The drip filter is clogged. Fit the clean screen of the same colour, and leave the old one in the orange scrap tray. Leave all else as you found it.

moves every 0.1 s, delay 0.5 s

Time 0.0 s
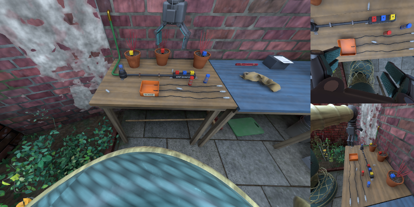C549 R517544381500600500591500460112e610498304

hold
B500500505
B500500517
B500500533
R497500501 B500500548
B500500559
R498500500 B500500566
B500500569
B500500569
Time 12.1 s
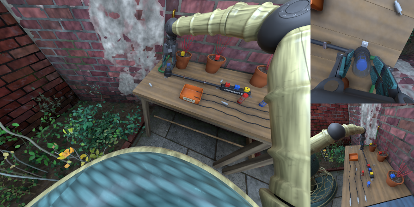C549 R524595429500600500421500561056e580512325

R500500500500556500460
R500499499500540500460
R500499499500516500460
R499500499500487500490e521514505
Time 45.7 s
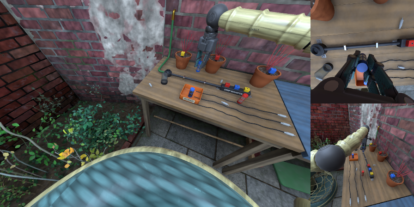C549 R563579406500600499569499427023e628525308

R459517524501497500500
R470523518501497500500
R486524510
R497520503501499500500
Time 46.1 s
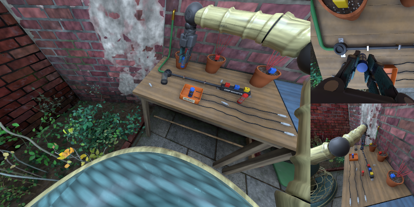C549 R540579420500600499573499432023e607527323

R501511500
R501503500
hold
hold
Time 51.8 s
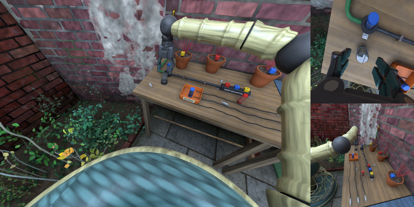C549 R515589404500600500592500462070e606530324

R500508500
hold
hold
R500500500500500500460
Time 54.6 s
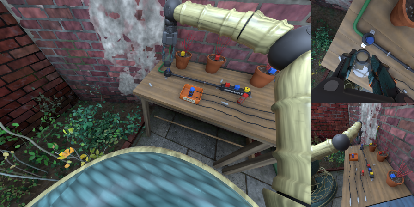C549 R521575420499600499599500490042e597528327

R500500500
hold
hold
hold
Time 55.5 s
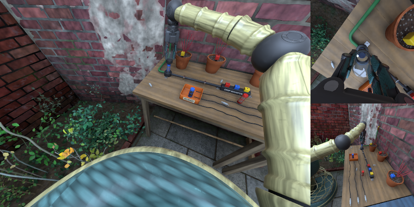C549 R524577429500600500600500499042e592532330

R499521500
R500516500
R500510500500504500500
R500505499500521500500e498492499
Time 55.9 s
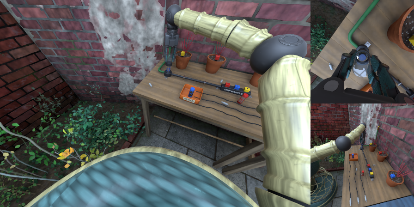C549 R524584429500600500600500499042e594536331

R499503500500540500500e497487497
R499502500500550500500
R500502500500551500500
R500501501500551500500
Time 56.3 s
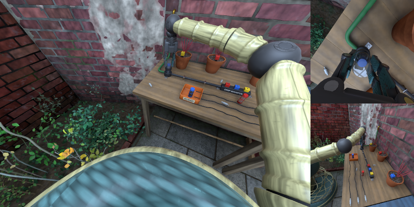C549 R524592429500600500600500498042e595539332

R500501500501551500500
R501501500501551500500
R501501500501552500500
R501501500501553500500
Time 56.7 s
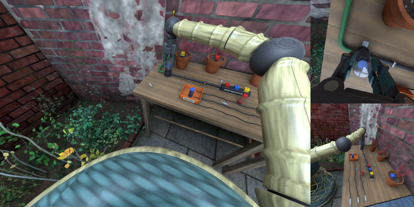C549 R524594429500600500582500443042e594535331

R501501500501554500500e495486497
R500501500500554500500
R500501499500554499500
R500501499500554499500
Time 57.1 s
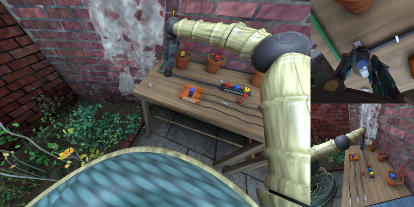C549 R524594429500600500520500402042e592531330

R500501499500554499500
R500501499500553499500
R500501499500553499500e489484496
R500501499500553499500
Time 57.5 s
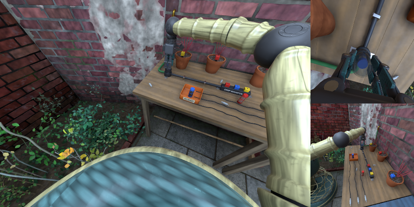C549 R524594430499600500443500418042e590525329

R500501499500554499500
R500501499500554499500
R499501499499554500500
R499501499499555500500e484484496
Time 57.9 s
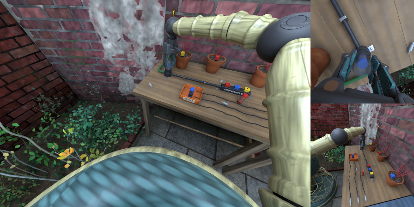C549 R524594430499600500401499484042e586519327

R499501499499555500500
R499501499500556499500
R499501499499556499500
R499501499499556499500
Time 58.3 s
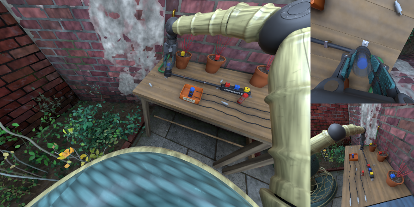C549 R524594430500600501420499560042e582513326

R499501500499556500500
R499501500499542500500e481490497
R499501500499519500500
hold
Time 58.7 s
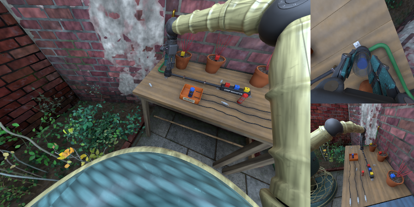C549 R524594430500600501491499600042e575507324

R499501500499500500500
R499501500499500500514
R499501500499485500500e518514506
R499501500499462500500e531524509
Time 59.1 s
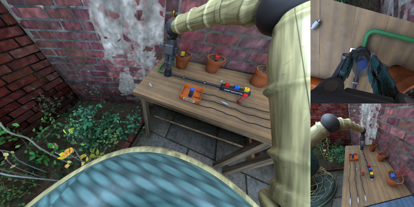C549 R524595429500600501556500583042e568502322

R499501500499448501500
R499501500499443501500
R499501500499443501500
R499501500499443501500
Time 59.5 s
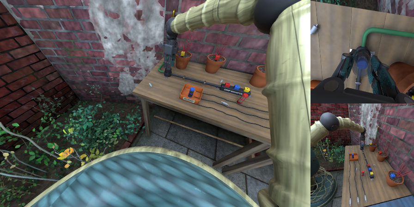C549 R524595429500600501555499584042e571504323

R500500500500445501500
R500500500500446500500
R500499500500447500500
R499500500500447500500
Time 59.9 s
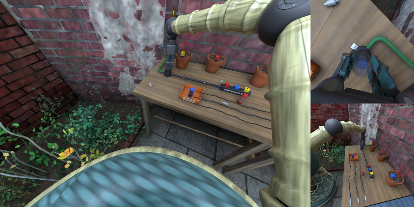C549 R524595429501600500483500599052e580512326

R500500500500447500500
R500500500500447500500
R500500500500446500500
R500500500500446500500
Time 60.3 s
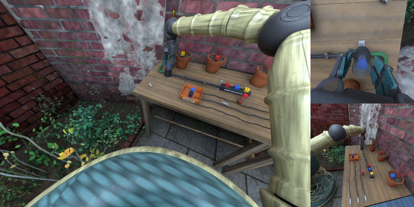C549 R524595429500600500416500555056e586519327

R500499500500446500500
R500500500500446500500
R500500500500447500500e504509502
R500500499499447500500
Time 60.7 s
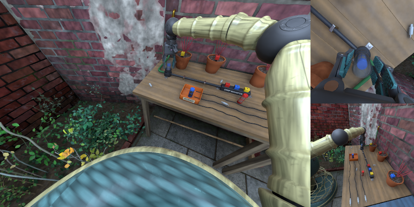C549 R524595429500600500402500479056e590525329

R499499500500447500500
R500500500500449500500
R500501500500449500500
R499500500500449500500
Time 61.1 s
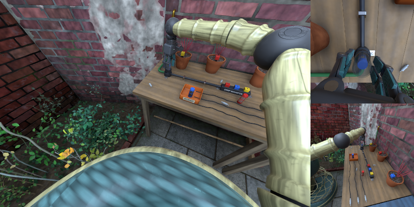C549 R524595429500600501448500414056e593530330

R499500500500449500500
R500500499500449500500
R500500500500449500500
R500499500500449500500
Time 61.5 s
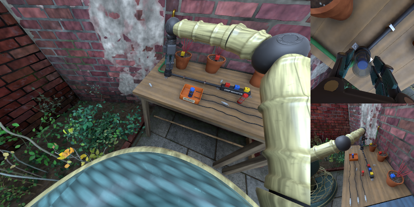C549 R524595429500600500523500403056e594535331

R500500500500453499460
R500500500500472499460
R499500500500495500460e499496499
R500500500500521500490e498488497
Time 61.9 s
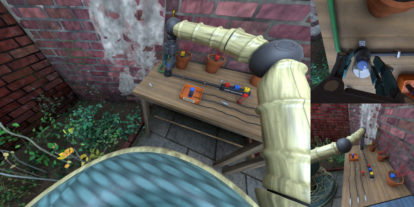C549 R524595429499600500585501447056e595539331

R500500500500541500490
R500500500500550500490
R500500500500551500500
R500500500500552500500
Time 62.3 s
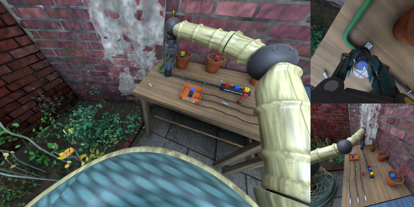C549 R524595429500600500600500497041e595540332

R500500500500553500500
R500500500500553500500
R500500500500553500500
R500500500500553500500e494486497
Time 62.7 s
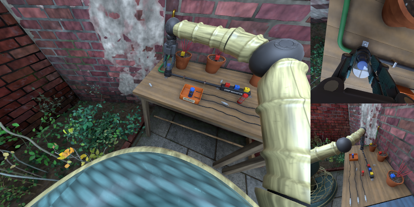C549 R524595429500600500581500441041e594535331

R500500500500553500500
R500500500500554499500
R500500500500554499500
R500500500500553500500
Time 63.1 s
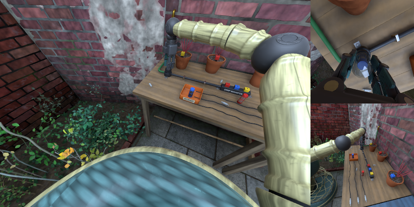C549 R524595429500600500516500401041e593531330

R500500500500553500500
R500500500500553499500
R500500500500553499500
R500500500500554500500
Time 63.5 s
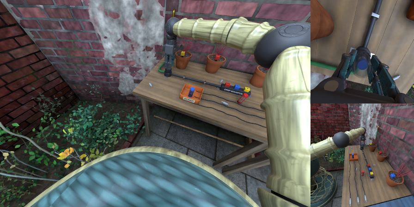C549 R524595429500600500440500420041e590525329

R500500500500554500500e488483496
R500500500500553500500
R500500500500553500500
R500500500500555500500
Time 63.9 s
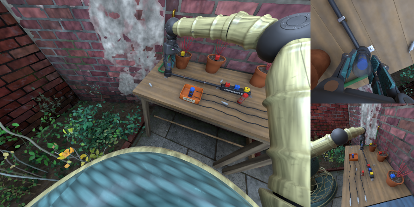C549 R524595429500600500401500487041e587520328

R500500500500555500500
R500500500500556500500
R500499500499556499500e480484495
R500499500499556499500
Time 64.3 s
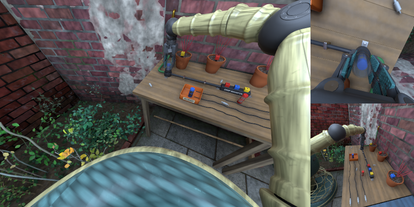C549 R524595430500600500422500562041e582514326

R500499500499555499500
R500499500499539500500
R500499500500517500500
hold
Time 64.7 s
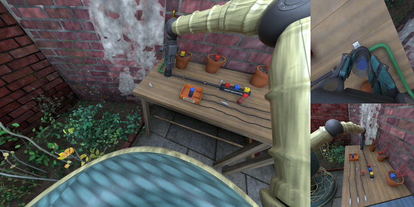C549 R524595430499600500494500600041e575507324

hold
R499499499499476500515e521517506
R500499500499453500500
R501500500500444500500
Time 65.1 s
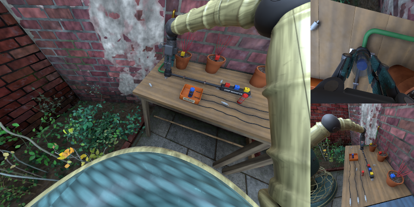C549 R524595429500600500556500583041e570504323

R499500500501443500500
R498500499500445500500
R501501500500446500500
R501501500500446500500
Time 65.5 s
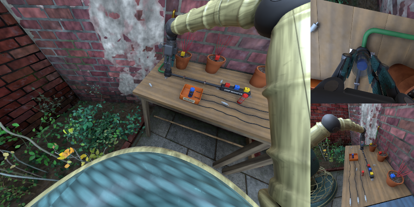C549 R524595429500600500536500593053e576509324

R500500500500446500500
R499500500499447500500
R500500500499447500500
R500500499500446500500
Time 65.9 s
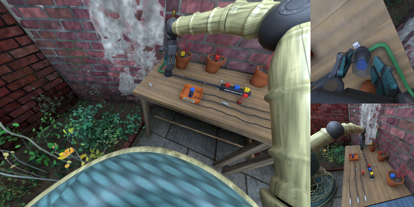C549 R524595429500600500455500589056e583515326

R500500500500447500500
R499500500500447500500
R499500500500447500500
R500500499500446500500
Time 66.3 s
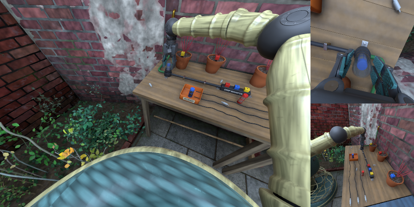C549 R524595429500600500405500530056e588522328

R500500500500446500500
R500500500500447500500
R500500500499447500500
R500500500499448500500
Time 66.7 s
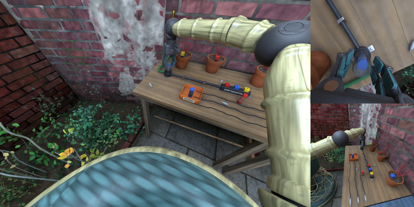C549 R524595429500600500412500452056e591528329

R499501500500449500500
R499500500500449500500
R500499500500449500500
R500500500500449500500
